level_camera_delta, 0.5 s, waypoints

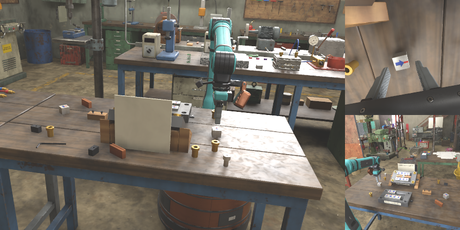R 204 447 1135, 0 100 0, 6 0 100, 52. Base. Camera 524, 2 36 93, 100 -5 0

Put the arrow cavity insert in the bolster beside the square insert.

R503546496500498500500
